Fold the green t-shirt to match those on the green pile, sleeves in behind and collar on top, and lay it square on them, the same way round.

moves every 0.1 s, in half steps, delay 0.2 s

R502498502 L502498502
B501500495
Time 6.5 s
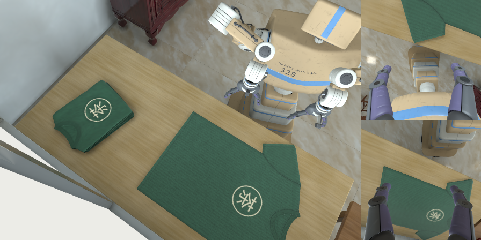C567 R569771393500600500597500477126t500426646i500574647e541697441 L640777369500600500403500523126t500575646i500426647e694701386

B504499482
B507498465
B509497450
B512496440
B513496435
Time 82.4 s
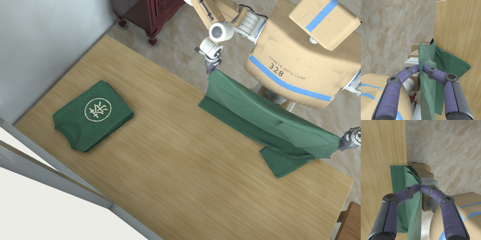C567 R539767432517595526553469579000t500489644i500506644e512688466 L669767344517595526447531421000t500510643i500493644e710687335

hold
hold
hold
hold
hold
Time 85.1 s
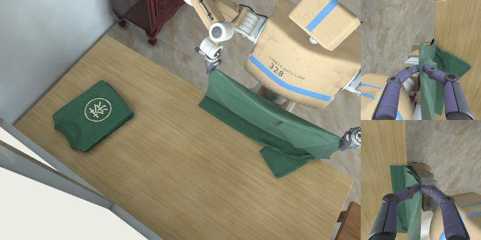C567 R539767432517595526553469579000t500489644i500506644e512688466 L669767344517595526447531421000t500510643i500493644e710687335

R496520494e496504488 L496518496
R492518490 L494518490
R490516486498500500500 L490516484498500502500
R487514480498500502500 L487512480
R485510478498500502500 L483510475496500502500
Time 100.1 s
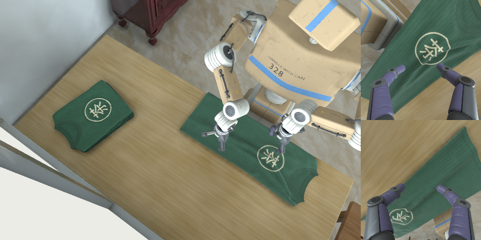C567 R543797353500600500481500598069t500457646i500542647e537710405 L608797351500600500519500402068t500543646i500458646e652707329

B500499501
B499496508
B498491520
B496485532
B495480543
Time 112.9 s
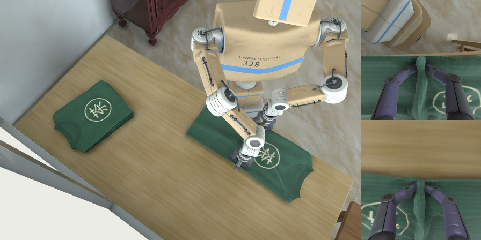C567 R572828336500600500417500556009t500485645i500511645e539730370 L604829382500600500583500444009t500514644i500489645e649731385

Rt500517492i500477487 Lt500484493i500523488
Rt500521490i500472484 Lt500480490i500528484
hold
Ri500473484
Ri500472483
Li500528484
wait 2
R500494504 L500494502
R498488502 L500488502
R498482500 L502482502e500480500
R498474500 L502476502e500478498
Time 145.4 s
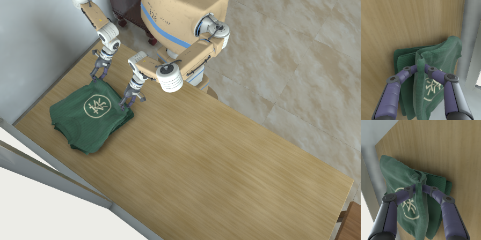C567 R389811440455577456555563554003t500488644i500508644e387729502 L428811399455578456445437446003t500510644i500491645e490729396

R484468484 L484468484498500502500
R483464481496500502500 L483464481498500504500
R482462483498500504500 L483462481496500504500
R482460483498500504500 L482460483
R483460481496500504500 L482460483498500504500
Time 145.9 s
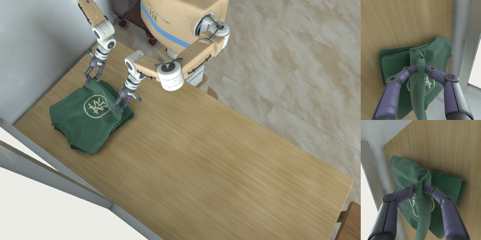C567 R384804435453575454554566553003t500488644i500508644e387724503 L424804394453575454447434447003t500510644i500491645e491725395

R481460481 L483458481496500504500
R481458481496500502500 L483458481496500504500
R482458483496500502500 L482458483
R482458483496500504500 L482458483498500504500
R482458483 L482458483496500504500
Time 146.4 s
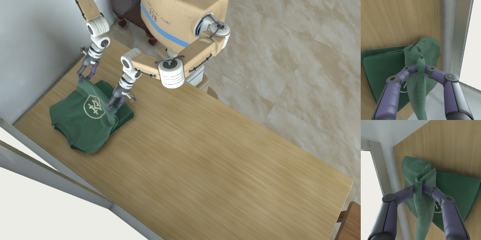C567 R378793430451573452552568551003t500488644i500508644e386719504 L418794389451573452448431449003t500510644i500491645e492720395

R481458481498500504500 L481458481496500504500
R481456479496500504500 L481458479496500504500
R481456479496500504500 L481456479496500504500
R481456481496500504500 L481454481
R481456481496500504500 L480456483496500504500
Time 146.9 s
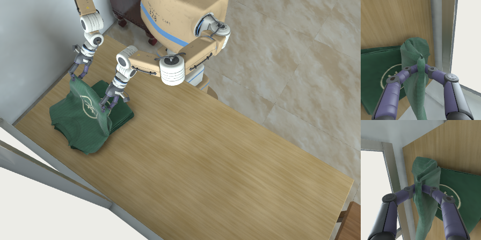C567 R372783425449570450550571549003t500488644i500508644e387714505 L413783383449570450450428451003t500510644i500491645e493715395

R482456483496500504500 L482456483
R484454484 L484454484496500504500e498480510
R488454488498500502500 L486454486
R490456490498500502500 L490456490498500502500
R492454492498500502500 L492454492
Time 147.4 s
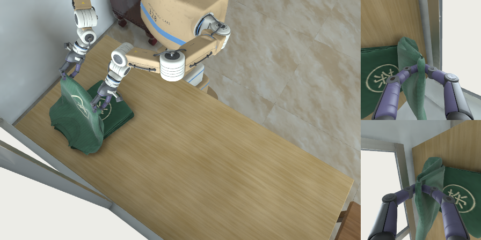C567 R367771419447567448548574547003t500488644i500508644e389709505 L407772378447567448452426453003t500510644i500491645e493710397

R494454496498500502500 L496454494498500502500
R498450498 L498450498
R502450500 L502450502
R504446504e516470500 L504446504
R504444506 L506444504500500500500
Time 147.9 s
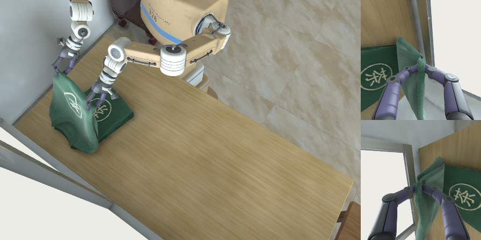C567 R364760417446566447547575546003t500488644i500508644e391704505 L405760375446566447453424454003t500510644i500491645e493704399

R506440506500502500500 L506440506
R508442506 L508442508
R508444508 L510444508500500498500
R510450508502500498500 L508450508
R510458510 L508458508502500498500
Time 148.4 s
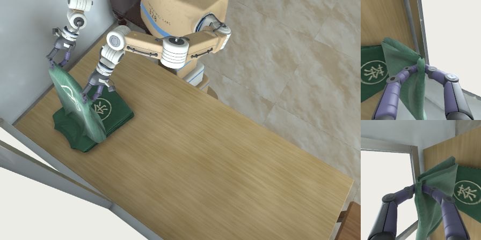C567 R365745417446566448547575546003t500488644i500507644e395696506 L405745376446566447453425454003t500510644i500491645e495697403

R510466512 L512466510e504476516
R516476514502500498500e512482504 L518474515e510472516
R521480519e516476508 L523480519502500498500e512474514
R529482525504500496500e516474510 L531484523504500496500e516474512
R535484529506500494500e516472512 L537484529506500494500e518470513
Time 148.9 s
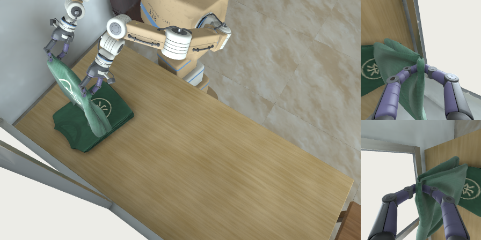C567 R368736420447568449548574547003t500488644i500508644e398690508 L408735379447567448452426453003t500510644i500491645e497690407

R541486533506500494500e518470515 L541486533506500494500e522470513
R545488537506500494500e520470517 L545488535506500492500e524470513
R545490537506500492500e520472517 L545492535506500492500e524472515
R545492537506500492500e522472517 L545492535506500492500e526472515
R541496533506500494500e522476515 L541494533506500494500e524476515
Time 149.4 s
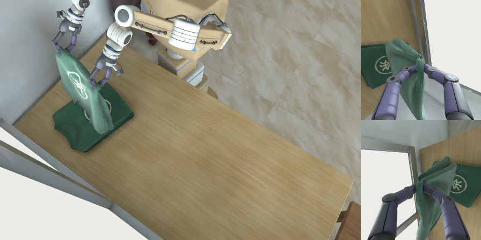C567 R377732427450572452551570550003t500488644i500508644e403682513 L417732386450572451449430450003t500510644i500491645e504681410

R537496531506500494500e522476515 L537496533506500494500e524476515
R535496529506500494500e520478515 L535498529506500494500e520480515
R533498529506502494500e520480515 L533496527506500494500e518484511
R531498525504500494500e514486510 L531498525504500494500
R527498523504500496500 L527498523504500496500
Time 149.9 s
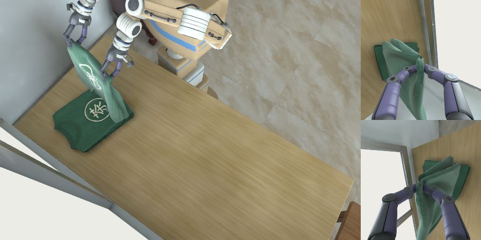C567 R388731436454577456555564554003t500488644i500508644e408674519 L428732395454577455445436446003t500510644i500491645e512674414

R525496523504500496500 L525496521504500496500
R523496521504500496500 L523496521e512490508
R521496519 L521498519502500496500e512488512
R518498517502500498500e510492506 L520496517e510492510
R516498514502500496500e514492508 L516496514504500498500e508496506
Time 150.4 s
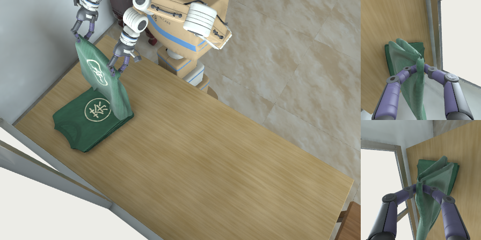C567 R395731442457580459557560556003t500488644i500508644e411671522 L435732400457580458443440444003t500510644i500491645e516671415

R516498510e512492506 L514496512
R514496510502500498500 L512498510502500498500
R510498508 L510498508
R506498506 L506498506
hold
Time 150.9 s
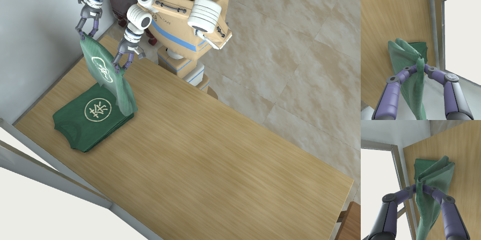C567 R399732445459582460558558557003t500488644i500508644e413669525 L439732404458582460442442443003t500510644i500491645e519669416

hold
hold
hold
hold
hold
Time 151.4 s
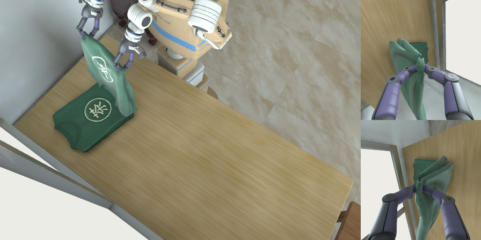C567 R399732445459582460559557557003t500488644i500508644e413669525 L439732404459582460442443443003t500510644i500491645e519669416

hold
hold
hold
hold
hold
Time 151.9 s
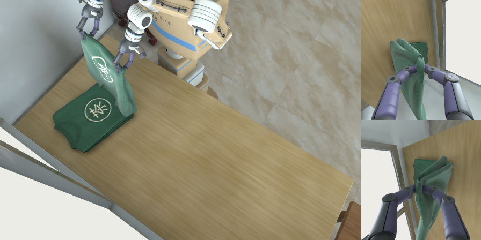C567 R399732445459582460559557557003t500488644i500508644e413669525 L439732404459582460442442443003t500510644i500491645e519669416

B499501500
B497504501
B493509503
B489515504
B486521505
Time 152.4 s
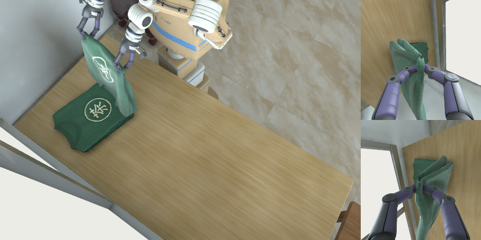C567 R400732445459582460559557557003t500488644i500508644e414669525 L440732404459582460442443443003t500510644i500491645e520669416

B483525506
B479529508
B475533509
B473537510
B471540511
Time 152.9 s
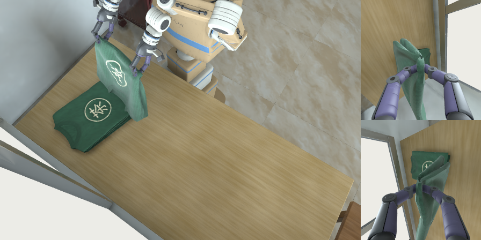C567 R418732440460582459557557559003t500488644i500508644e428669521 L458732400460582459443443441003t500510644i500491645e536669414

B468544512
B466547513
B464549514
B463550514
R502496502 B463551514
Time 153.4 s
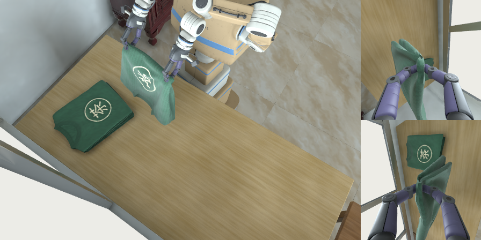C567 R449732432462582457555557561003t500488644i500508644e454669513 L491732394462582457446443439003t500510644i500491645e567669412

B463551514
B462552514
B463550513
B464550513
B465549513
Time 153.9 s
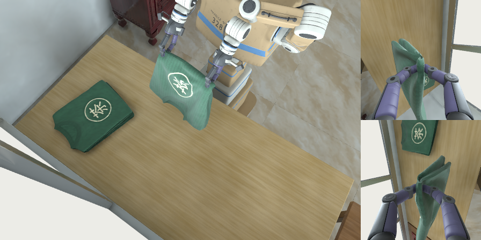C567 R487732424464582456551557564003t500488644i500508644e488669506 L531732388464582455449442436003t500510644i500491645e606669410

B467546513
B467544512
B469542511
B472538510
B475534510
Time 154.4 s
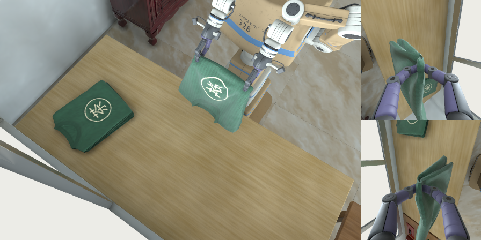C567 R521732419466582454548557566003t500488644i500508644e519669500 L567732385466582454452443434003t500510644i500491645e641669411

B479530508
B482526507
B485521506
B488516504
B492511503
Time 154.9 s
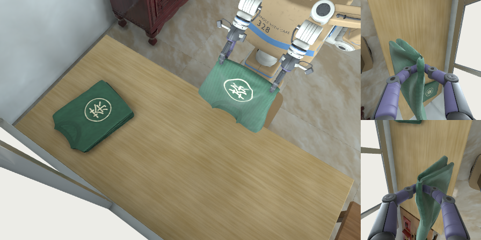C567 R544732416468582453546557568003t500488644i500508644e541669497 L592732384468582453454443432003t500510644i500491645e666669412

B496506502
hold
hold
hold
L504496504
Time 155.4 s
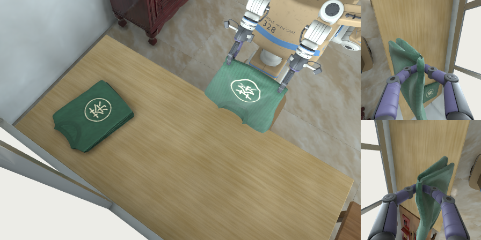C567 R550732416468582453545557568003t500488644i500508644e547669497 L597732384468582452455443432003t500510644i500491645e673669413

hold
hold
hold
hold
hold
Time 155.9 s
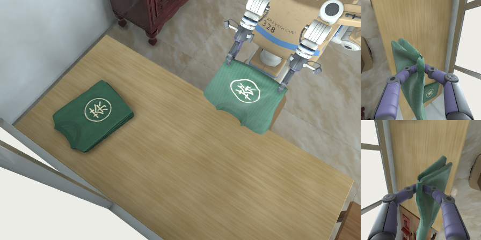C567 R550731416468582453545557568003t500488644i500508644e547669497 L597732384468582452455442432003t500510644i500491645e673669413

R504498506 L504498506
R506500510502500498500 L508498510502500500500
R510500514504500498500 L510498514504500498500
R511500518504500498500 L512500516504500496500
R513502522504500496500 L513502520504500496500
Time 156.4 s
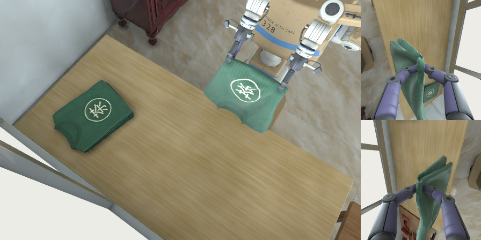C567 R550732417469583453546556569003t500488644i500508644e547669497 L598732385468582453455443431003t500510644i500491645e674669413

R515502526506500496500 L517502525506500496500
R517502529508500496500 L519502529508500496500
R519504531508500494500 L521504529508500494500
R521506533508500494500 L521506531508500494500
R521504533508500494500 L521504531508500494500
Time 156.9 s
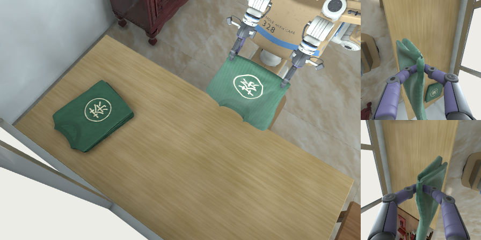C567 R554733423471586458548551572003t500488644i500508644e547668499 L602733391471586458453449428002t500510644i500491645e675669413

R521504533510502494500 L523504533508500494500
R519504533510500494500 L521504531508500494500
R519504533508500494500 L521504531510500494500
R519504533508500494500 L521504531510500494500
R519504531508500494500 L519504529508500494500
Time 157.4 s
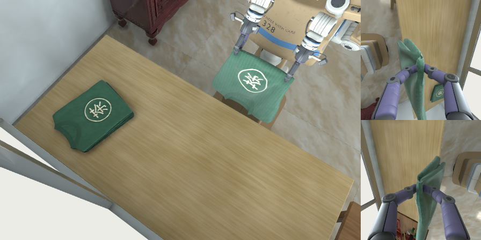C567 R560735432476590465550543575003t500488644i500508644e546667501 L608735399476590464450457425002t500510644i500491645e678668413

R517504527508502494500 L517504527506500494500
R513502522506500496500 L515502522506500496500
R511502518504500498500 L512500516
R510500516504500498500 L510500514504502498500i500531481
R508498512 L508500510e502498504
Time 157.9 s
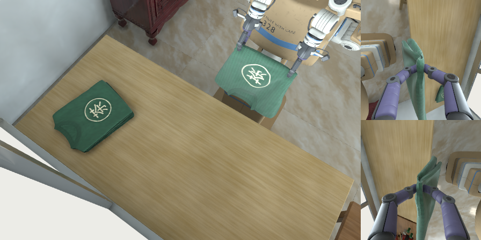C567 R564737438480593470552536577003t500488644i500508644e545667502 L612737406479593470449464422002t500510644i500491645e679668413

R504498506502500498500 L504498506502500498500
R502498504 L502498504
hold
hold
hold
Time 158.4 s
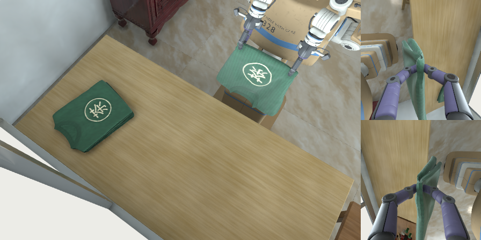C567 R565737440481594472553534578003t500488644i500508645e545667502 L614737407481594472448466422002t500510644i500491645e680668414

hold
hold
hold
hold
hold
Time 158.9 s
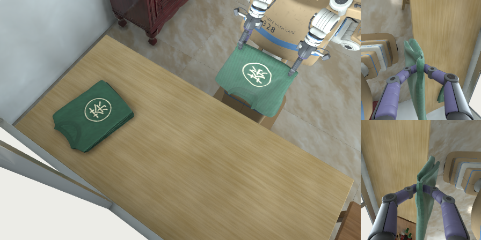C567 R565737440481594472553534578003t500488644i500508645e545667502 L614737407481594472448466422002t500510644i500491645e680668413

hold
hold
hold
hold
R502502502 L502500502e494508492
R502514502e490524486 L502514502e487528480
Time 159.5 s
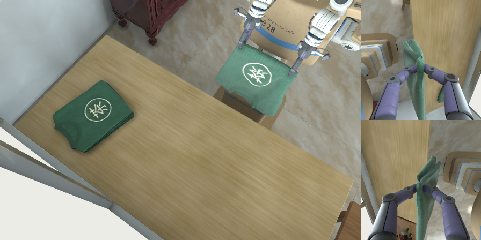C567 R565737440481594472553534578003t500488644i500508645e545667502 L614737407481594472448466422002t500510644i500491645e680668413

R500530502e483548475 L500530502e481550469
R500544500e479562469 L500544502e477564467
R500548502e483560473 L500548502e483560475
R502548504e490552484 L502548502e490552486
R502538504e498542494 L502538504e496542496
